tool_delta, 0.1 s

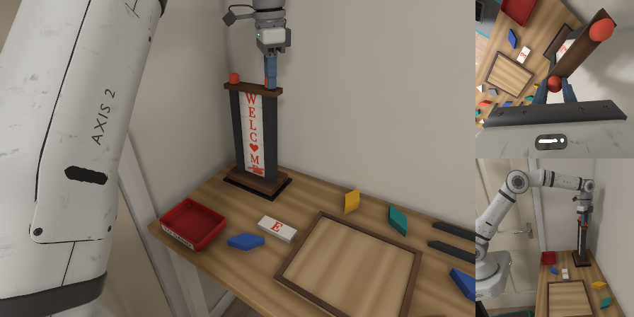R 63 197 646, 0 100 -1, -8 1 100, 27. Base. Camera 526, -5 54 84, 100 8 0

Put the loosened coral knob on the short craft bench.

R501501498500500443473 B500500500
